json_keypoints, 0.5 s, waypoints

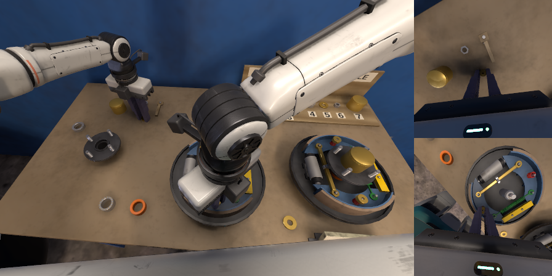R 260 -36 109, 0 0 -100, 60 -80 0, 9. L 608 195 16, 0 0 -100, -40 -92 0, 19. Base. Head -4 54. Camera 141 -6 507, 58 -4 -81, -7 -100 0
{"right": {"points": [259.2, -36.0, 229.4, 251.0, -24.5, 109.3, 268.1, -47.5, 109.4]}, "left": {"points": [607.1, 195.2, 135.5, 599.7, 177.4, 15.5, 615.5, 213.5, 15.6]}, "base": [0.0, 0.0, 0.000], "head": [-0.074, 0.947]}

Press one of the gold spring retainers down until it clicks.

{"right": {"points": [260.8, -35.8, 206.8, 251.8, -24.3, 86.9, 269.3, -47.8, 86.8]}, "left": {"points": [608.4, 195.4, 134.5, 604.7, 186.5, 14.4, 612.7, 204.8, 14.5]}, "base": [0.1, 0.1, 0.000]}
